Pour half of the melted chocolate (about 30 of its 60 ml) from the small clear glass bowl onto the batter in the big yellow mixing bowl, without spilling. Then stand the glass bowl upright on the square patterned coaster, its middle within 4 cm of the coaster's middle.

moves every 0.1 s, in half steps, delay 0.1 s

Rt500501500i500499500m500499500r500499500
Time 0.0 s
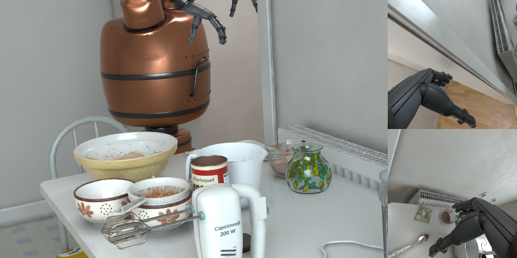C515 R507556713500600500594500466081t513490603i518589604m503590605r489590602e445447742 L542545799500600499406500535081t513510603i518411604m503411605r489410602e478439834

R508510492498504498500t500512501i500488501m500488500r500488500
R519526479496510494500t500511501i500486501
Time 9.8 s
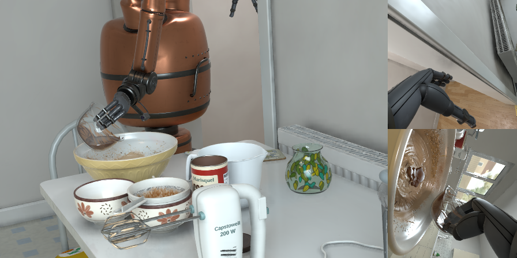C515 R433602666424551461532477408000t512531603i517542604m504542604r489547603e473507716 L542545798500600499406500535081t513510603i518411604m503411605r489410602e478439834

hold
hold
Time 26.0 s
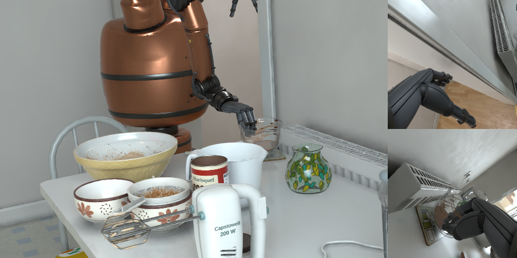C515 R534627710526591469560460431000t514530604i518542604m504540604r490543601e492520725 L542545798500600499406500535081t513510603i518411604m503411605r489410602e478439834

R498516502
R500508502m500492495
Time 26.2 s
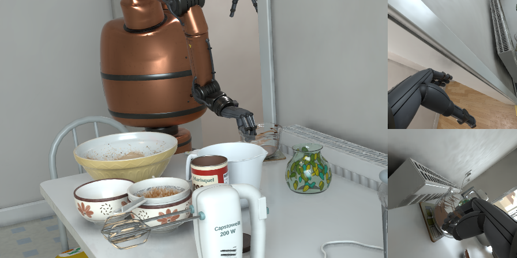C515 R534630710526591469560459431000t514530604i518542604m505541604r490543602e492524726 L542545798500600499406500535081t513510603i518411604m503411605r489410602e478439834

R500506500m499489493e494510500
Rt499530484m500491494e492506498
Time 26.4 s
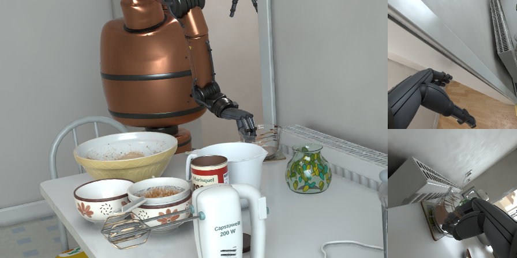C515 R534631710527591469560459431000t514530604i518542604m503541604r490543602e492525726 L542545799500600499406500535081t513510603i518411604m503411605r489410602e478439834

Rm501495497
hold
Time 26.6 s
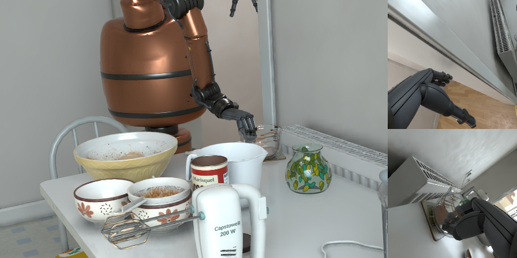C515 R534631710527591469560459431000t513530604i518542604m503540604r490543601e491526726 L542545798500600499406500535081t513510603i518411604m503411605r489410602e478439834

hold
hold
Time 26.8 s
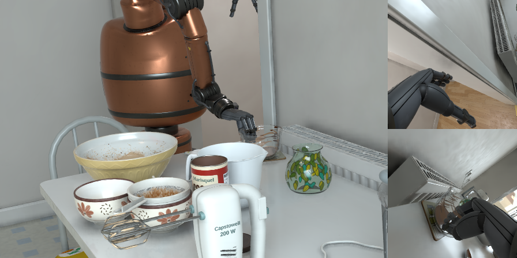C515 R534631710527591469560459431000t513530604i518542604m503541604r490543601e491526726 L542545798500600499406500535081t513510603i518411604m503411605r489410602e478439834

hold
R498500502
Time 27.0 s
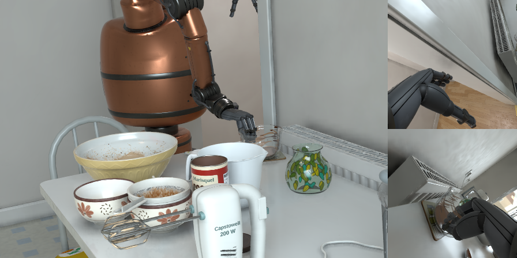C515 R534631710527591469560459431000t513530604i518542604m503541604r490543601e491526726 L542545798500600499406500535081t513510603i518411604m503411605r489410602e478439834

hold
Rt498530484m501493496r501497499
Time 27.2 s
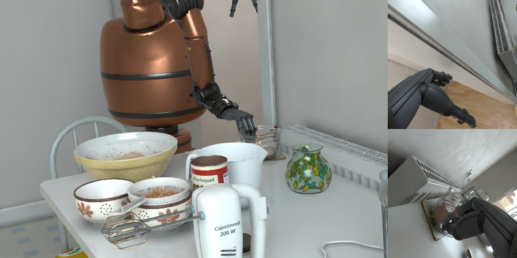C515 R534632710527591469560459431000t513530604i518542604m503541604r490543601e491526726 L542545798500600499406500535081t513510603i518411604m503411605r489410602e478439834

hold
hold
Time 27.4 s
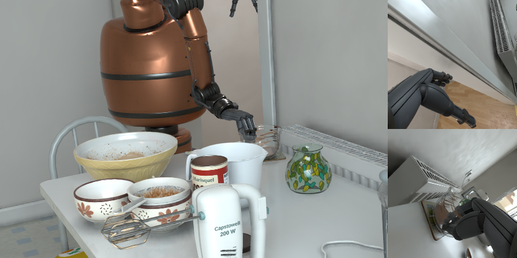C515 R534632710527591469560459431000t513530604i518542604m503541604r490543602e491526726 L542545799500600499406500535081t513510603i518411604m503411605r489410602e478439834

R500502500t498519492i499487493m501496498r500498499
Rt500503499i500498499m500499500r500499500
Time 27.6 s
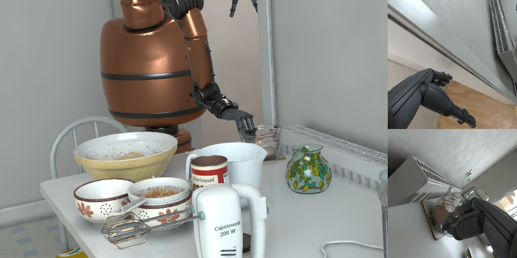C515 R534632710527591469560459431000t513530604i518542604m502541604r490544602e491526726 L542545798500600499406500535081t513510603i518411604m503411605r489410602e478439834

Rt500498500i501502500m500502500r500502500
R500500500t500496500i501504500m500504500r500504500
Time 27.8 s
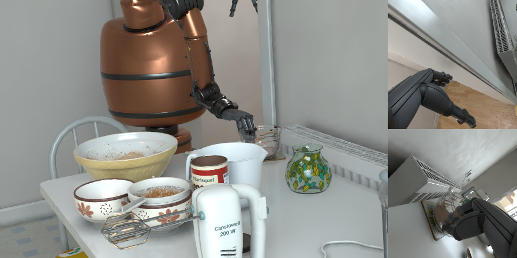C515 R534632710527591469560459431001t513529604i517543604m502542604r490544602e491526726 L542545799500600499406500535081t513510603i518411604m503411605r489410602e478439834

Rt500493500i500508500m499513501r500507500
Rt499486500i500517500m499515500r499516501
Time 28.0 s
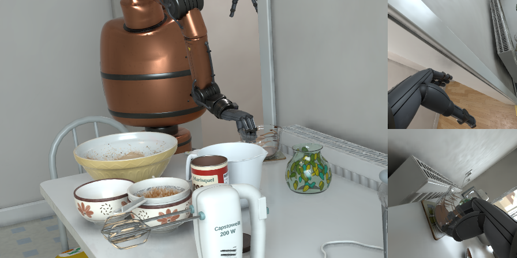C515 R534632710527591469560459431005t513527604i518546604m502544604r490547602e491526726 L542545798500600499406500535081t513510603i518411604m503411605r489410602e478439834

Rt500491501i500514501m501510500r500513500
Rt500496501m501508501r500508500
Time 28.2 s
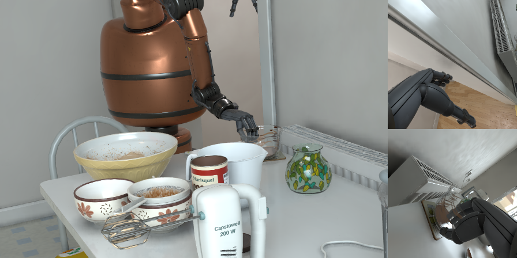C515 R534632710527591469560459431023t513519604i518556605m502555605r489556603e491526726 L542545799500600499406500535081t513510603i518411604m503411605r489410602e478439834

Rm501505501
Rt500501500r500501500
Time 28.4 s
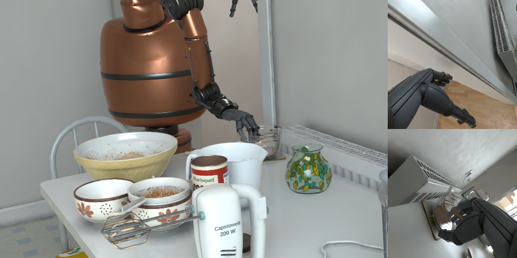C515 R534632710527591469560459431030t513517605i518561605m503559605r490560602e491526726 L542545799500600499406500535081t513510603i518411604m503411605r489410602e478439834

hold
hold
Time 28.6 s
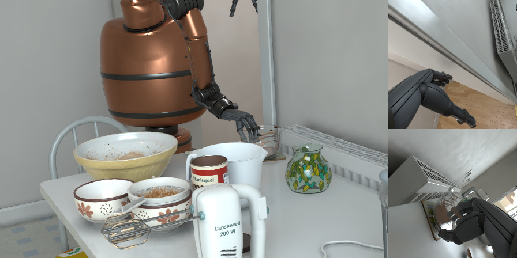C515 R534632710527591469560459431030t513518605i518561605m503561605r490561602e491526726 L542545798500600499406500535081t513510603i518411604m503411605r489410602e478439834

hold
hold
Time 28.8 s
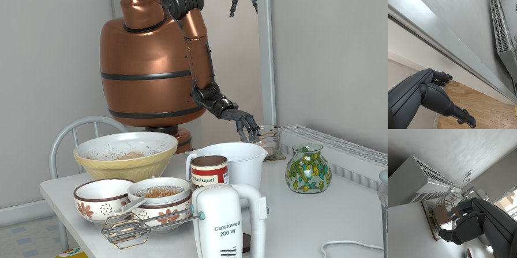C515 R534632710527591469560459431030t513518605i518561605m503561605r490561602e491526726 L542545799500600499406500535081t513510603i518411604m503411605r489410602e478439834

R498484502t500494500i500506500m500506500r500506500
R496468504t500490500i500510500m500510500r500510500
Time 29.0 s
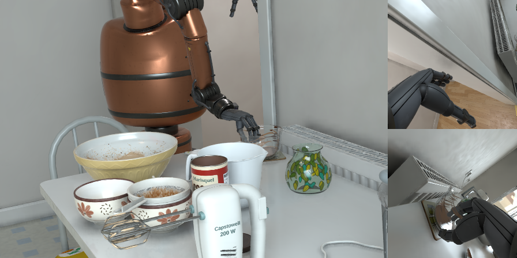C515 R534631710527591469560459431031t513518605i518561605m503561605r490561602e491526726 L542545798500600499406500535081t513510603i518411604m503411605r489410602e478439834

R496450506
R495440510
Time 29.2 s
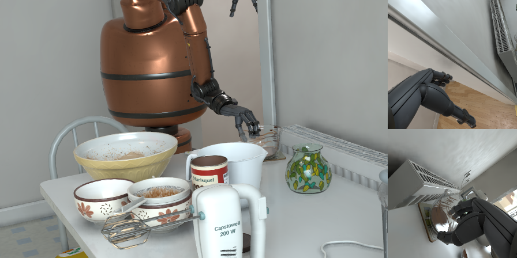C515 R533627711527591469560459431044t513512605i518568605m503568606r490568603e491523725 L542545798500600499406500535081t513510603i518411604m503411605r489410602e478439834

R493430510
R489424511
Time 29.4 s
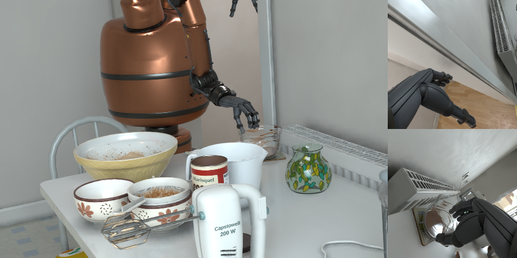C515 R533620712527591469560459431049t513509605i518570605m503571605r490571602e491517724 L542545798500600499406500535081t513510603i518411604m503411605r489410602e478439834

R487428515
R485438519
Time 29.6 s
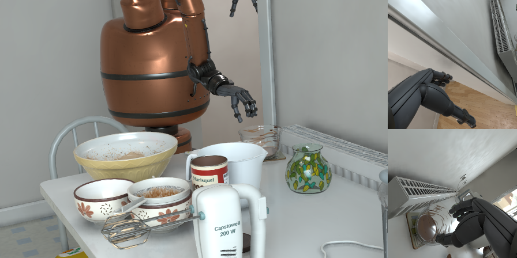C515 R531611713527591469560459431050t513508605i518571605m503571605r490571602e491509724 L542545798500600499406500535081t513510603i518411604m503411605r489410602e478439834

R485448519
R487456517
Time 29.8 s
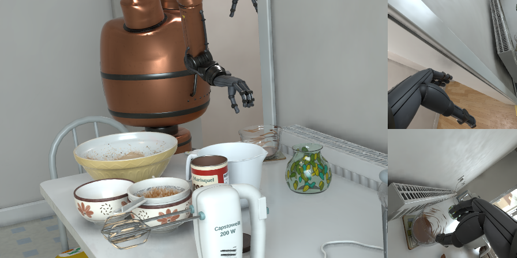C515 R530605715527591469560459431050t513508605i518571605m503571605r490571602e490503723 L542545799500600499406500535081t513510603i518411604m503411605r489410602e478439834

R489464513
R491474512
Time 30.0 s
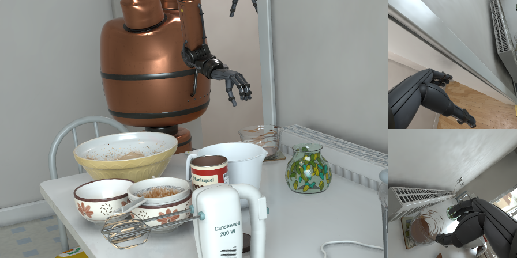C515 R528601717527591469560459431050t513508605i518571605m503571605r490571602e489498723 L542545799500600499406500535081t513510603i518411604m503411605r489410602e478439834

R494486506
hold
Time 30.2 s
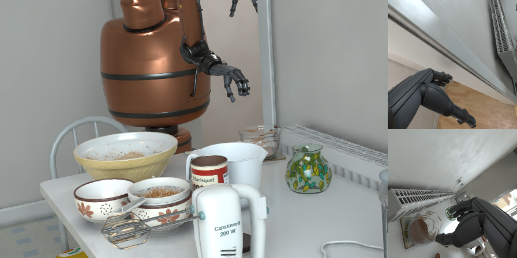C515 R527598718527591469560459431050t513508605i518571605m503571605r490571602e489495724 L542545799500600499406500535081t513510603i518411604m503411605r489410602e478439834

hold
hold
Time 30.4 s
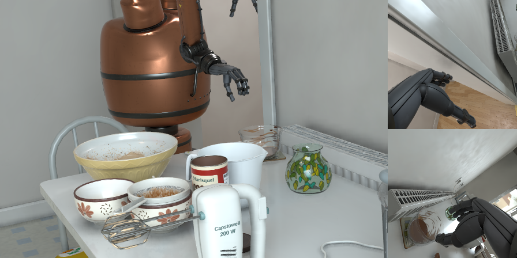C515 R527598718527591469560459431050t513508605i518571605m503571605r490571602e489495724 L542545799500600499406500535081t513510603i518411604m503411605r489410602e478439834

hold
hold
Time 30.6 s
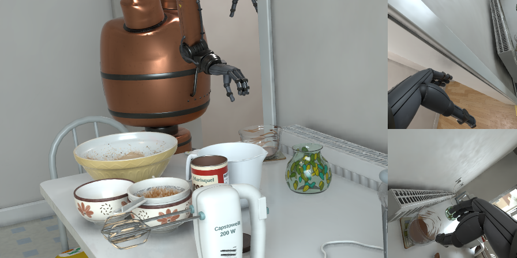C515 R527598718527591469560459431050t513508605i518571605m503571605r490571602e489495724 L542545798500600499406500535081t513510603i518411604m503411605r489410602e478439834

hold
hold
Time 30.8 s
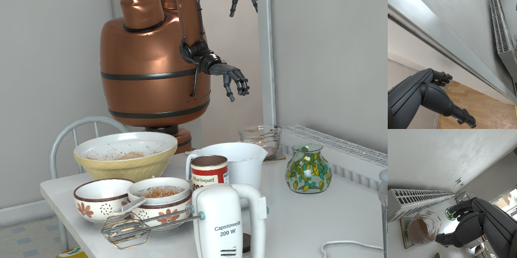C515 R527598718527591469560459431050t513508605i518571605m503571605r490571602e489495724 L542545799500600499406500535081t513510603i518411604m503411605r489410602e478439834

hold
hold
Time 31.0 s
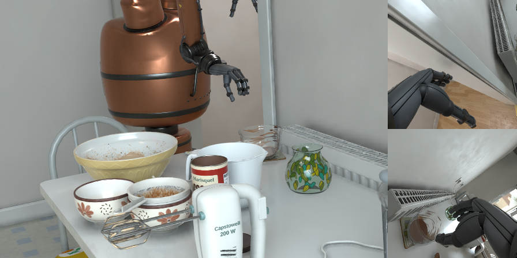C515 R527598718527591469560459431050t513508605i518571605m503571605r490571602e489495724 L542545799500600499406500535081t513510603i518411604m503411605r489410602e478439834

hold
hold
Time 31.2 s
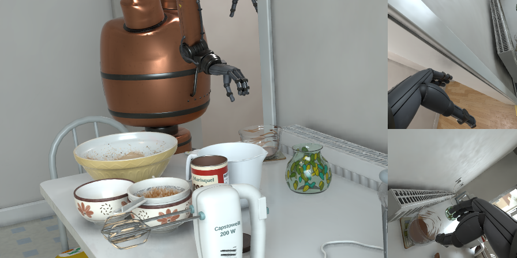C515 R527598718527591469560459431050t513508605i518571605m503571605r490571602e489495724 L542545799500600499406500535081t513510603i518411604m503411605r489410602e478439834

hold
hold
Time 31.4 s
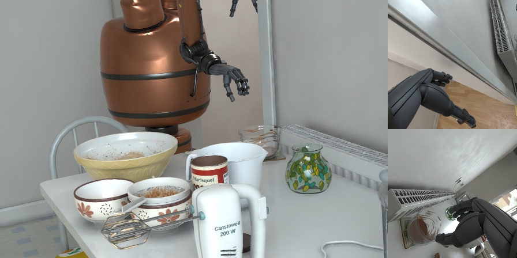C515 R527598718527591469560459431050t513508605i518571605m503571605r490571602e489495724 L542545799500600499406500535081t513510603i518411604m503411605r489410602e478439834

hold
hold
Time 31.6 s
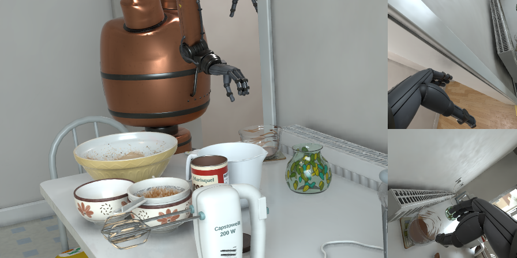C515 R527598718527591469560459431050t513508605i518571605m503571605r490571602e489495724 L542545799500600499406500535081t513510603i518411604m503411605r489410602e478439834

hold
hold
